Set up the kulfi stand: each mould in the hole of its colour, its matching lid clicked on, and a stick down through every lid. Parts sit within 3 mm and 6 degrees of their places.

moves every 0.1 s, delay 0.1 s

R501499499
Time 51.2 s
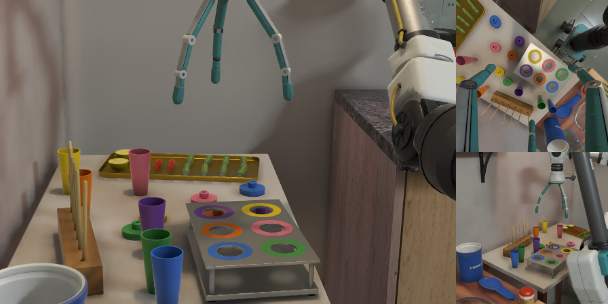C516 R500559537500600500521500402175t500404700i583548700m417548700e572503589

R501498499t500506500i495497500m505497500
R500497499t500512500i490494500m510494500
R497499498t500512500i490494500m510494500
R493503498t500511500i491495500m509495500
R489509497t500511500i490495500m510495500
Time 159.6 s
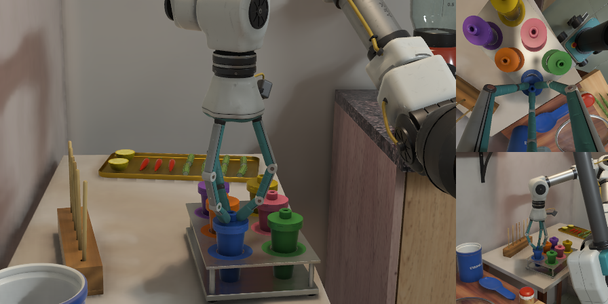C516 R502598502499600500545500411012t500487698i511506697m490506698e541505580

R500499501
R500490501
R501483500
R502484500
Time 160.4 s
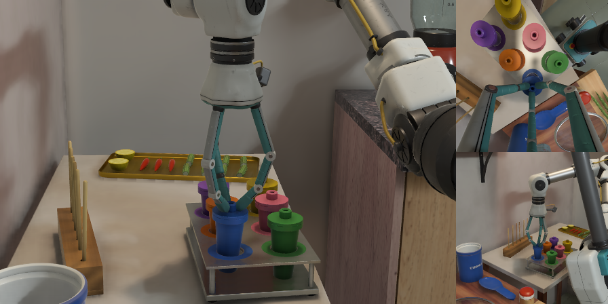C516 R502593503500600500545500411012t500488699i511507699m489506699e543505580

R503502498
R503507498
R503509498
R502509498t500507498i489493496m510495497
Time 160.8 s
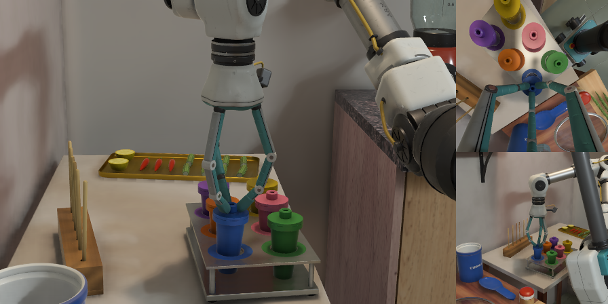C516 R502594502500600500545500411012t500488699i511507699m489506699e543504580

R502507499t500502499i496498499m503498499
R501504499t500499500i501500500m499500500
Rt500499500i501501500m499501500
Rt500498500i502501500m499501500
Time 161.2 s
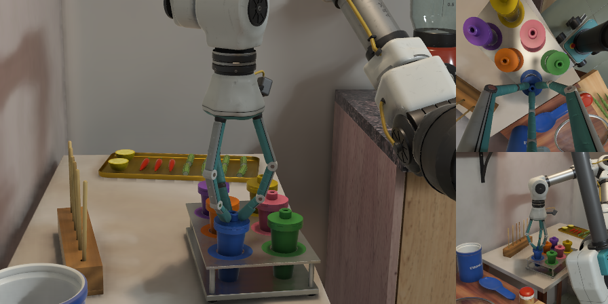C516 R503597502500600500545500411014t500487699i512507700m488506699e542505580

Rt500498500i502501500m498501500
R501500499t500495500i504502500m496502500
Rt500494500m495503500
Rt500495501
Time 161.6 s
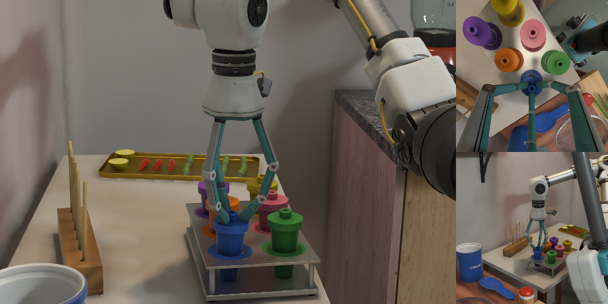C516 R502597502500600500545500411021t500483699i515509700m485508699e542505580

Rt500498501i503501500
Rm499501501
R502500500
R502501500
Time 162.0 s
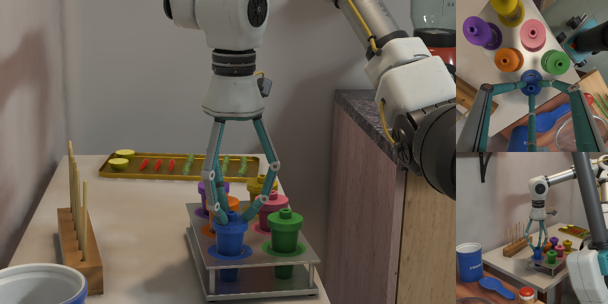C516 R502597502500600500545500411028t500480700i518510700m482510699e542505580

Rt500499500i499500500
hold
Rm500501500
hold
